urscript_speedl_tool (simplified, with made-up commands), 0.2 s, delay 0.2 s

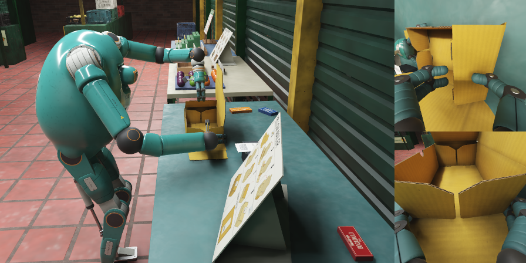R 31 615 1429, -3 37 93, 100 -2 4, 126, tips 0 -94 132, 12 87 137, -12 84 139. L 13 507 1627, 7 90 -44, -3 44 90, 39, tips 0 28 129, 12 -28 131, -12 -28 131. Base. Camera 1410, 0 37 93, 100 1 0

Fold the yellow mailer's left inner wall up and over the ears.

right: speedl(in_tool([0.000, 0.000, 0.000, 0.00, 0.00, 0.00]), a=5)
right: rq_move(0)
right: set_thumb([0.000, 0.000, 0.000])
right: set_index([0.000, 0.000, 0.000])
right: set_middle([0.000, 0.000, 0.000])
left: speedl(in_tool([0.025, 0.121, -0.161, 0.75, -0.01, 0.00]), a=5)
left: rq_move(175)
left: set_thumb([0.000, 0.007, -0.001])
left: set_index([0.000, 0.000, 0.000])
left: set_middle([0.000, 0.000, 0.000])
set_base([0.000, 0.000, 0.00])
